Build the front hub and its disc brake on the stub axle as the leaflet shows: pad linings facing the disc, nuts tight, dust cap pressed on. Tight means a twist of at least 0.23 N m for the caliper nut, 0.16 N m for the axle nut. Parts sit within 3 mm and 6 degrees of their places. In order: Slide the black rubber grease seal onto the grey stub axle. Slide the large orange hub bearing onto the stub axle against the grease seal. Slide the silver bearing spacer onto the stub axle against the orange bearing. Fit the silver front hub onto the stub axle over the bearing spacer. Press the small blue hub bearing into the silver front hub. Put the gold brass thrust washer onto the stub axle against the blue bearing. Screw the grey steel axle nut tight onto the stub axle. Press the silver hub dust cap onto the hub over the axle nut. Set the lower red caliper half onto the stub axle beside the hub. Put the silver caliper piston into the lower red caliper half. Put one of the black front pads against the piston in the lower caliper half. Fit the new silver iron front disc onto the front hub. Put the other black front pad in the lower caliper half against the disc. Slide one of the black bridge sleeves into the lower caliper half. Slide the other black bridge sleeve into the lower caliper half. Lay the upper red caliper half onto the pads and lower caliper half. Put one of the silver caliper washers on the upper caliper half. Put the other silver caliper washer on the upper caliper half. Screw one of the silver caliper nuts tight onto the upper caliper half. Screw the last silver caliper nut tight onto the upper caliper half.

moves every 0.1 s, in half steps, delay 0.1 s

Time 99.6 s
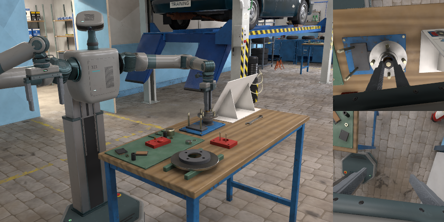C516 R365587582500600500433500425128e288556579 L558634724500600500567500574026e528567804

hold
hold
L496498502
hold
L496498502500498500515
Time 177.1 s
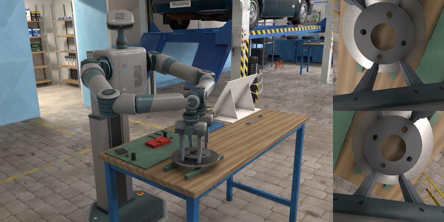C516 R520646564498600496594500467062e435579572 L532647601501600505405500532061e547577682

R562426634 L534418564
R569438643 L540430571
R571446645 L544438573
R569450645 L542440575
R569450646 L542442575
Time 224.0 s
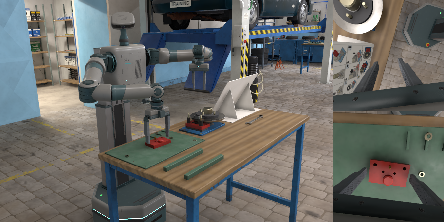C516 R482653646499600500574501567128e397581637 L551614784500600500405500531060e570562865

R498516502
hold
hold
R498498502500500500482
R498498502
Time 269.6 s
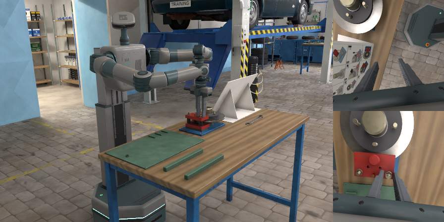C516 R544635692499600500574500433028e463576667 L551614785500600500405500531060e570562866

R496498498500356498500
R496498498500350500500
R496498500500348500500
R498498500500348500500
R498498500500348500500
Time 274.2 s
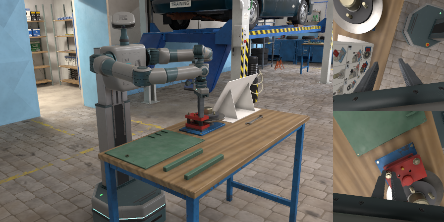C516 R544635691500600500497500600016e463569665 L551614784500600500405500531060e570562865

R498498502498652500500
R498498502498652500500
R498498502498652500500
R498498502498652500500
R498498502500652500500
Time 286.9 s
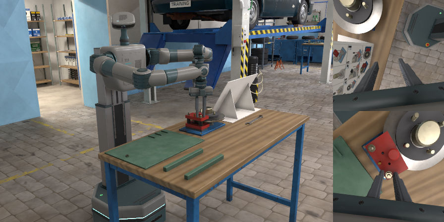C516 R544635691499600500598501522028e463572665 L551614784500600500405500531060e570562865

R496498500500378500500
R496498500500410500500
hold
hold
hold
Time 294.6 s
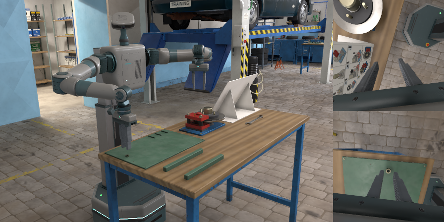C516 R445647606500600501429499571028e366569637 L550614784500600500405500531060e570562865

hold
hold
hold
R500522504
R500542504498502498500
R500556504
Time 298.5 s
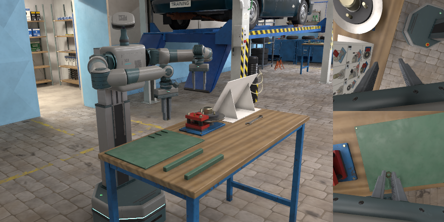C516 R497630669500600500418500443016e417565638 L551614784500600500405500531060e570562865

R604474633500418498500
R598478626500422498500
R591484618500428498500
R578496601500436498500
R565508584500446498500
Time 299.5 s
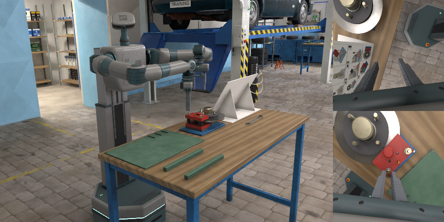C516 R527629707500600500488500401016e456565659 L551614784500600500405500531060e570562865

hold
hold
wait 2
R496498498
R494498496
hold
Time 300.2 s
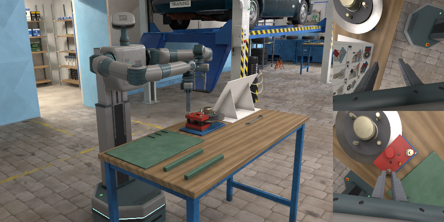C516 R527630707500600500490500401016e457566659 L551614784500600500405500531060e570562865

hold
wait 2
R498500500
R498504500
R498508500
R496512500
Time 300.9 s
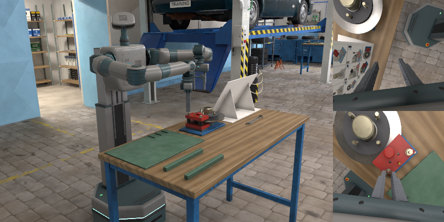C516 R527630706500600500490500401016e456566659 L551614784500600500405500531060e570562865

R496512500
R496514500
R498514500
R498512500
R498508500
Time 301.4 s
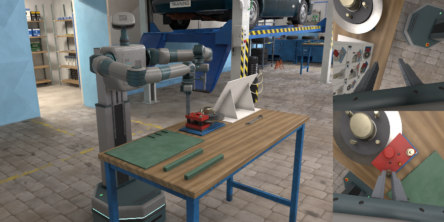C516 R527633706500600500490500401016e456567659 L551614784500600500405500531060e570562865

hold
hold
R496502500500544500500
R496502500500590500500
R496502500500630500500
R496502500500646500500
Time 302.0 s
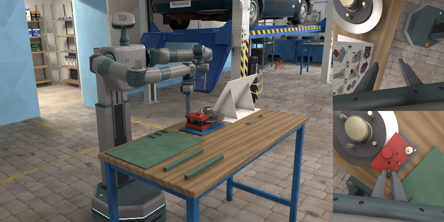C516 R527634706500600500473500404016e456568659 L551614784500600500405500531060e570562865

R496502500500652500500
R496502500502652500500
R496502498502652500500
R496502498500652500500
R496500498500654500500
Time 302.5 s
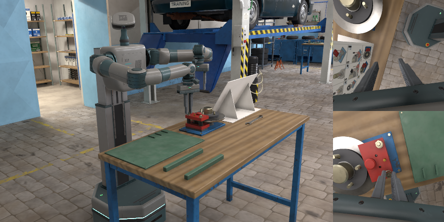C516 R527634707501600500404501471016e456570659 L551614784500600500405500531060e570562865

R494500498500654500500
R494500498500656500500
R494500498500656500500
R494500498500658500500
R492500498500660500500
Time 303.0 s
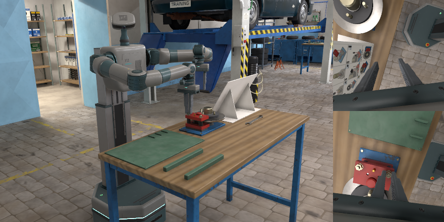C516 R528634707501600500426501568016e456573659 L551614784500600500405500531060e570562865

R492500500500660500500
R492500500500660500500
R492500500500660500500
R492500500500660500500
R492500502502662500500
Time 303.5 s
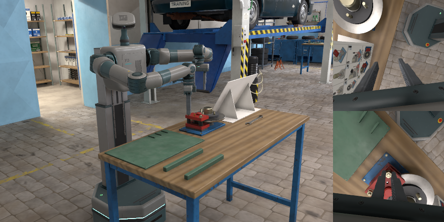C516 R528634706501600499525500597016e456576660 L551614784500600500405500531060e570562865

R492500502502662500500
R492500502502660500500
R492498502502660500500
R492498502502660500500
R494498502502660500500
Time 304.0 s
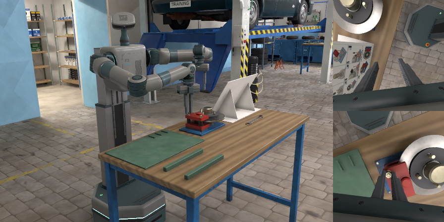C516 R527634706500600499597500523016e456581661 L551614784500600500405500531060e570562865

R494498502502634500500
R494498502502588500500
hold
hold
hold
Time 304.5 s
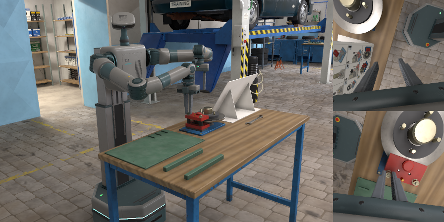C516 R527634706500600500585500447016e456585662 L551614784500600500405500531060e570562865

hold
R496498502502498500515e502492500
R496498502502488500512e502478496
R496498502500450500500e502464492
R496498500500408500500e501454488
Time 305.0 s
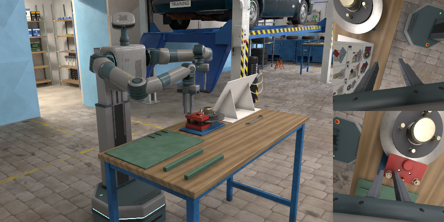C516 R527634706500600500584500446028e456584662 L551614784500600500405500531060e570562865

R496498500500372500500e501440486
R498496500500356500500
R498496500500350500500
R496498500502348500500
R496498500502348500500
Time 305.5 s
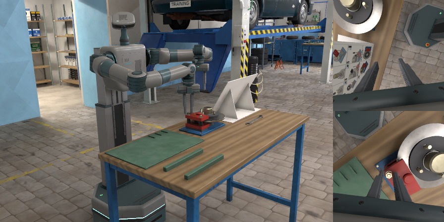C516 R527634706500600499598500521028e456574660 L551614784500600500405500531060e570562865

R498498500500348500500
R498498500500348498500
R498498500500348498500
R496498500500348500500
R496498500500346500500
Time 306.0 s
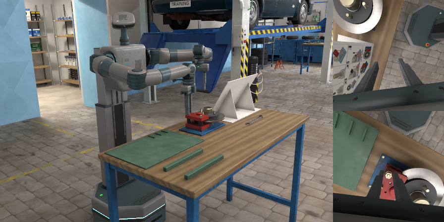C516 R527634706500600500532500595028e456571659 L551614784500600500405500531060e570562865

R496498500500346500500
R498498500500346500500
R498498500500348500500
R498498500500348500500
R498498502500348500500
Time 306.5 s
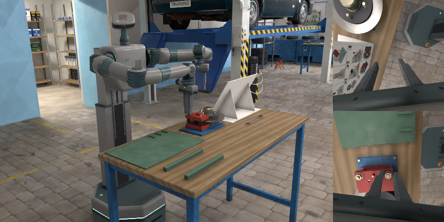C516 R527634706500600500434501575028e456568659 L551614784500600500405500531060e570562865

R496498502502348500500
R496498500502348500500
R496498500500348500500
R498498500500348500500
R498498500500346500500
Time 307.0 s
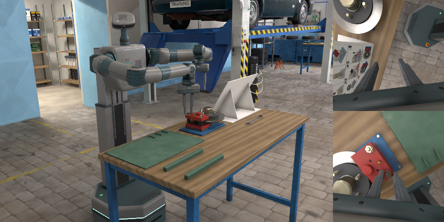C516 R527634706500600500404500472028e456566659 L551614784500600500405500531060e570562865

R498498500500346500500
R496498500500348500500
R496498500500352498500
R496498500500390500500
R496498500500434500500
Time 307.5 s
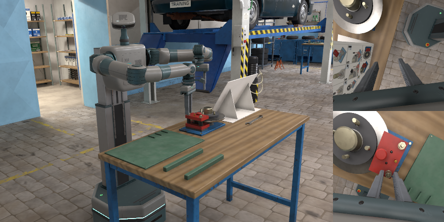C516 R527634706500600500475500403028e456565658 L551614784500600500405500531060e570562865

hold
hold
R498498500
hold
hold
R498498500500504500481
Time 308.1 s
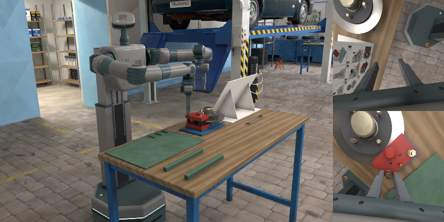C516 R527634706500600500494500400028e456565659 L551614784500600500405500531060e570562865

R496498500500512500500
R496498500500550500500
R496498500500594498500
R496498500500628500500
R496498500500644500500
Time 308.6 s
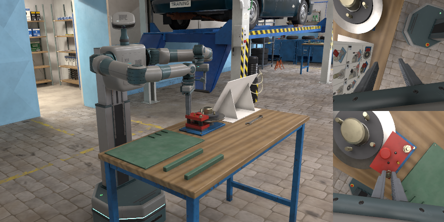C516 R527634706500600500465500406016e456565659 L551614784500600500405500531060e570562865

R496498500500650500500
R496498500500652500500
R496498498500654500500
R496498498500654500500
R496498498500654500500e502506502
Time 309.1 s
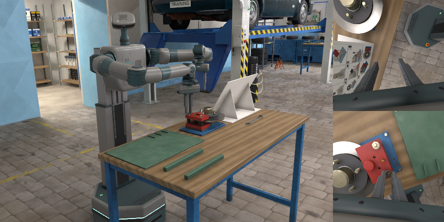C516 R527634707500600500402501481016e456567659 L551614785500600500405500531060e570562865

R494498498500652500500
R494498498500652500500
R494498498500652500500
R492498498500654502500
R492498498500654502500
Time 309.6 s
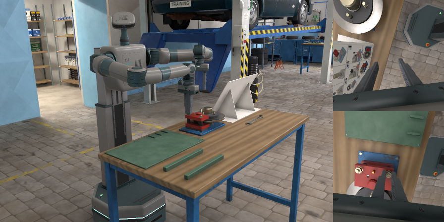C516 R528634707501600500434501575016e456568659 L551614784500600500405500531060e570562865

R492498500500652502500
R492498500500652502500
R492498500500652502500
R492498500502652502500
R492498502502652500500
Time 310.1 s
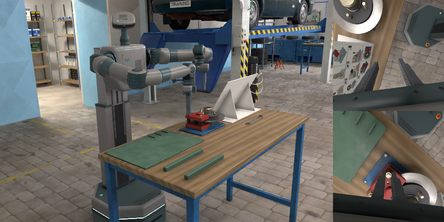C516 R528634706501600499531500595016e456571659 L551614784500600500405500531060e570562865

R492498502502654500500
R492498502500654500500
R492498502502654502500
R492498502502652502500e506512506
R494498502502652502500
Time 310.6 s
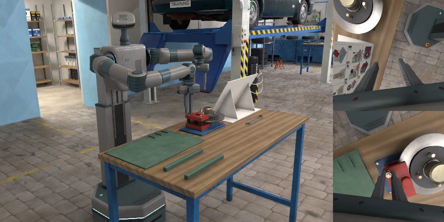C516 R527634706500600500598500521016e456574660 L551614784500600500405500531060e570562865

R494498504502646500500
R494498504502610500500
R494498502502566500500
hold
hold
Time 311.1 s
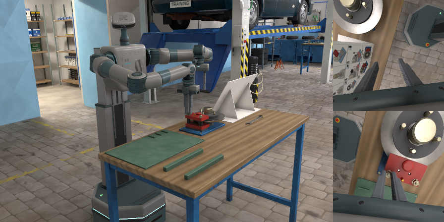C516 R527634706500600500584500446016e456576660 L551614784500600500405500531060e570562865

hold
hold
R496498500500500500500
hold
hold
hold
R496498500500500500500
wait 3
R496498502500496500515
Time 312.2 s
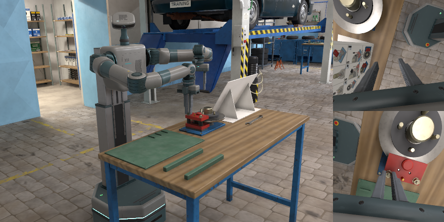C516 R527634706500600500582500443016e456576660 L551614784500600500405500531060e570562865

R496498502500486500512
R496498502500448500500
R498498502500404500500
R498498502500370500500
R498498500500356500500
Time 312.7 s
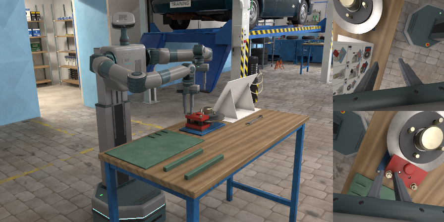C516 R527634706500600500596500471028e456576660 L551614784500600500405500531060e570562865

R496498500500350500500
R496498500500348500500
R496498500500348500500
R498498500500348500500
R498496500500348500500
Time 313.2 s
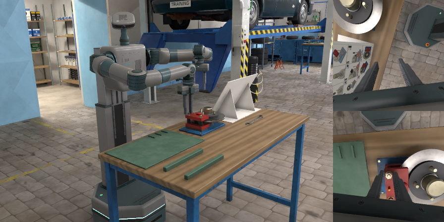C516 R527634706500600500568500574028e456572659 L551614784500600500405500531060e570562865

R498498500500348500500
R496498500500346500500
R496498500500346500500
R496498500502348498500
R498498500502348500500
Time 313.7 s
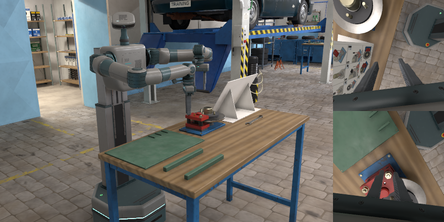C516 R527634706500600499471501596028e456569659 L551614784500600500405500531060e570562865

R498498500500348500500
R498498500500348500500
R498498500500348500500
R496498500500348500500
R496498500500346500500
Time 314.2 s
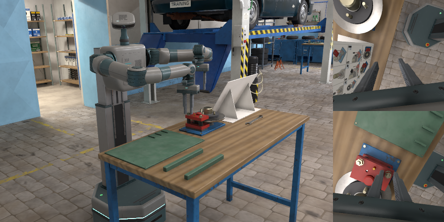C516 R527634706500600500406500534028e456568659 L551614784500600500405500531060e570562865

R496498500500346500500
R498498500500346500500
R498498500500348500500
R498498500500348500500
R496498502500348500500
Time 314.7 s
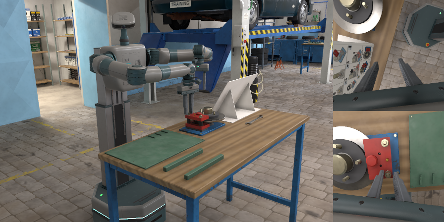C516 R527634706500600500424500436028e456566659 L551614784500600500405500531060e570562865

R496498500500352500500
R496498500500388500500
hold
hold
R498498500500492500500
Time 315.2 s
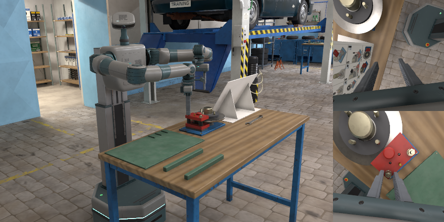C516 R527634706500600500492500400028e456565659 L551614784500600500405500531060e570562865

hold
hold
hold
R496498502500504500481
R496498502500514500500
R496498500500552500500
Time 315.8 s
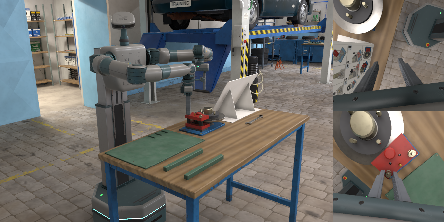C516 R527634706500600500493500400016e456565659 L551614784500600500405500531060e570562865

R496498500502592500500
R496498500500628500500
R496498500500644500500
R496498500500650500500
R496498500500652500500
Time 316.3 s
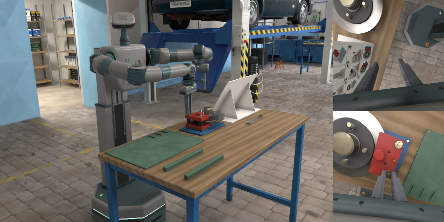C516 R527634707500600500439500421016e456566659 L551614785500600500405500531060e570562865

R496498498500652500500
R496498498500652500500
R496498498500652500500
R494498498500654500500
R494498498500654500500
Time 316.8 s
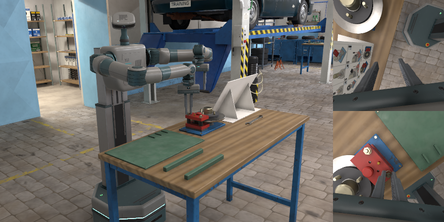C516 R527634707500600500401500512016e456568659 L551614785500600500405500531060e570562865

R494498498500654500500
R494498498500652500500
R492498498500652500500e502506502
R492498500500652500500
R492498500500652502500
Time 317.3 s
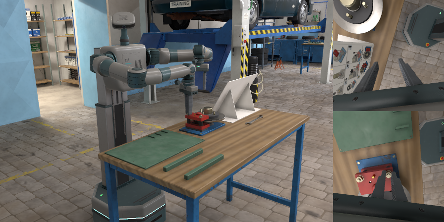C516 R528634706501600500470500595016e456570659 L551614784500600500405500531060e570562865

R492498500500652502500
R492498500500652502500
R492498500500654502500
R492498502502654502500
R492498502502654502500
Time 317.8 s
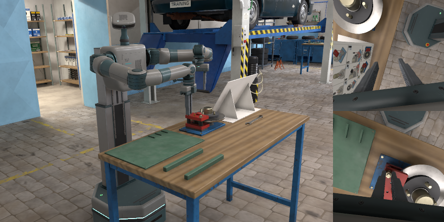C516 R528635706501600499559500581016e456571659 L551614784500600500405500531060e570562865

R492498502502652500500
R492498502502652500500
R494498502502652500500
R494498502502648500500
R494498502502610500500
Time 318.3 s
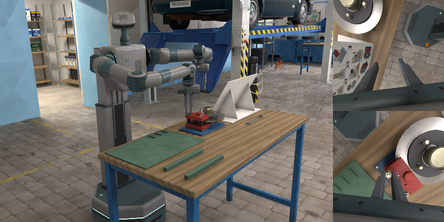C516 R527635706500600500600500490016e456575660 L551614784500600500405500531060e570562865

R494498502500566500500
hold
hold
hold
hold
